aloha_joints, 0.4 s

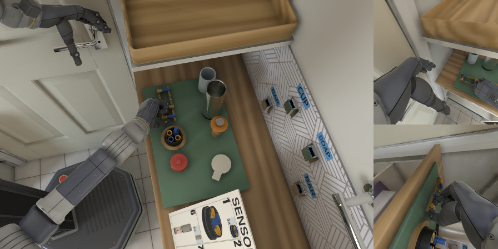R joints -68 7 38 75 15 -25 -78, 484 64 25, 68 -7 -73, 15 99 5, 7, tips 15 31 125, 15 63 126, 7 44 74, -10 41 66, -22 39 60. L joints 11 -17 1 143 2 -82 37, 354 226 241, 27 -34 -90, -77 -63 1, 96, tips 15 12 123, 21 -106 124, 4 -106 125, -13 -107 122, -28 -104 102. Torso joints 740. Base. Camera 410 -261 786, 15 34 -93, 93 -36 2
[0.190, -0.305, 0.013, 2.501, 0.035, -1.432, 0.651, 1.00, 0.015, 0.012, 0.123, 0.021, -0.106, 0.124, 0.004, -0.106, 0.125, -0.013, -0.107, 0.122, -0.028, -0.104, 0.102, -1.185, 0.119, 0.671, 1.309, 0.268, -0.444, -1.367, 0.07, 0.015, 0.031, 0.125, 0.015, 0.063, 0.126, 0.007, 0.044, 0.074, -0.010, 0.041, 0.066, -0.022, 0.039, 0.060, 0.740, 0.000, 0.000, 0.000]

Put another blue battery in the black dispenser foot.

[0.190, -0.305, 0.013, 2.501, 0.036, -1.432, 0.651, 1.00, 0.015, 0.012, 0.123, 0.021, -0.106, 0.124, 0.004, -0.106, 0.125, -0.013, -0.107, 0.122, -0.028, -0.104, 0.102, -1.185, 0.119, 0.671, 1.309, 0.267, -0.444, -1.366, 0.00, 0.015, 0.038, 0.125, 0.016, 0.053, 0.125, 0.007, 0.044, 0.074, -0.010, 0.041, 0.065, -0.021, 0.039, 0.060, 0.740, 0.000, 0.000, 0.000]
